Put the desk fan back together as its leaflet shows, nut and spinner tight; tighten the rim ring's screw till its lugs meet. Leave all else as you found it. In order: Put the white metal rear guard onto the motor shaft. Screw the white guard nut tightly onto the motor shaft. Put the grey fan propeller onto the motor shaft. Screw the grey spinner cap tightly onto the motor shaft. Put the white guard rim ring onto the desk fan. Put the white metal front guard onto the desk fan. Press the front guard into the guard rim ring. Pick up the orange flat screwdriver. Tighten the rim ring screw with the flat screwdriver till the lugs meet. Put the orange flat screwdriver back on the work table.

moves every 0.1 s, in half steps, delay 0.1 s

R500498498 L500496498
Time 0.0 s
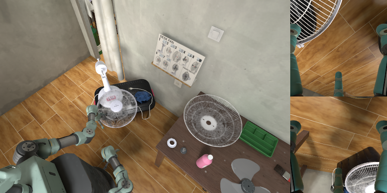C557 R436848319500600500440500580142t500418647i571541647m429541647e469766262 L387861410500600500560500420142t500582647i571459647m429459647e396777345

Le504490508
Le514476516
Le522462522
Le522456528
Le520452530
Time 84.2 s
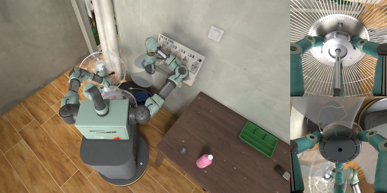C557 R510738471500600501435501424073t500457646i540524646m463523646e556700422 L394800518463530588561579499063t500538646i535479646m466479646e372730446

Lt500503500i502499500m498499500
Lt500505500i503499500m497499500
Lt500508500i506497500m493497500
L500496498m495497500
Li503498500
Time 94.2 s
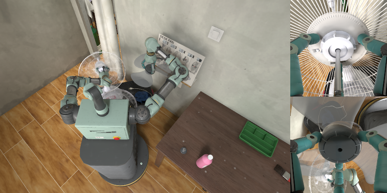C557 R510738471500600501435501424073t500457646i540525646m463523646e556700422 L394800519464532587575454548080t500548647i542476647m458476646e358751437

L498498498550460380500
L498498498550460380500
L498500496550460378500
L498498498550460378500
L498498498550460378500e508556466
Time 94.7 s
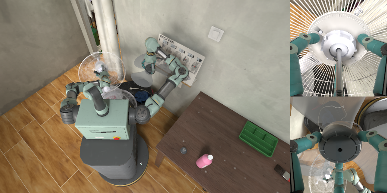C557 R510738471500600501435501424073t500457646i540525646m463523646e556700422 L394800519466531589496405532081t500548647i542476647m458476646e356764429

L498496498550460380500
L498498498550458380500
L498498498550458380500
L498498498550458380500e528556466
L500498498552460380500
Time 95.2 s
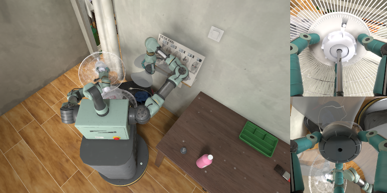C557 R510738471500600501435501424073t500457646i540525646m463523646e556700422 L393800519465529589420441488080t500548647i542476647m458476646e360776421

L500498498552460380500
L500498496550460380500e542548466
L498496498550460380500
L498498498546462388500
L498498498534474422500
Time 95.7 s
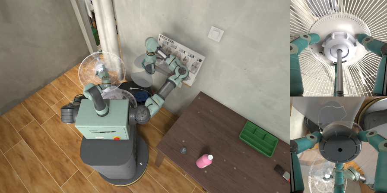C557 R510738471500600501435501424073t500457646i540525646m463523646e556700422 L393800519464527589415529456080t500548647i542476647m458476646e368786414

L498498498518486458500
hold
hold
hold
Lt500499500i499500500m501500500
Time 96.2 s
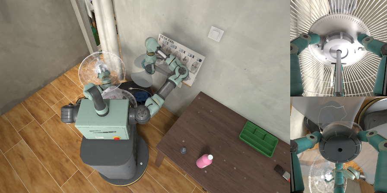C557 R510738471500600501435501424073t500457646i540525646m463523646e556700422 L393800519463527589430555454080t500548647i542476647m458476646e370788412

Lt500495500i496502500m504502500
hold
Lt500495500i496502500m504503500
Lt500495500i496502500m504503500
Lt500494500i496503500m504502500
Lt500494500i496503500m504502500
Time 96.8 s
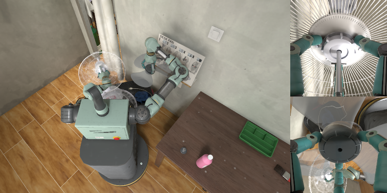C557 R510738471500600501435501424073t500457646i540525646m463523646e556700422 L393800519463527589430555454067t500540647i536479647m463479646e370788412

Lt500499500i496503500m500499500
Li495502500
Lt500490497i489506497m511507497
Lt500475492i473515489m529517489
Lt500464484i460523477m542524477
Lt500463483i459524475m543525475
L500496496490508526500
L500496496474522564500e472472524
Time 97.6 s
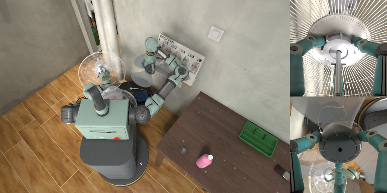C557 R510738471500600501435501424073t500457646i540525646m463523646e556700422 L393800519463527589430555454060t500537646i532481646m466480646e370788412

L500496498460534600500t500465484
L500496498452540618500
L500496498450542626500e460444544
L500496498448542628500
L502496498448542628500
